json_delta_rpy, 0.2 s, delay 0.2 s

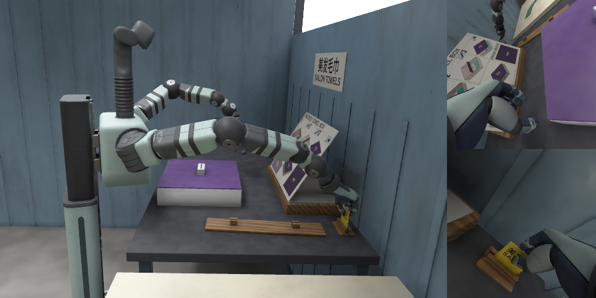R 701 -429 861, 15 5 -99, 91 -39 12, 0, tips 12 35 104, 20 43 105, 5 44 104, -9 34 53. L 556 131 927, 0 0 -100, -35 94 0, 37, tips 13 -15 104, 18 -64 105, 3 -64 105, -11 -64 102. Base. Camera -16 -1245 1329, 33 91 -26, 94 -33 3

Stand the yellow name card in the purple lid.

{"right": {"position": {"x": -9.1, "y": 3.1, "z": 31.3}, "rotation": {"roll": -0.2, "pitch": 0.0, "yaw": 0.2}}, "left": {"grip": 0.46}}
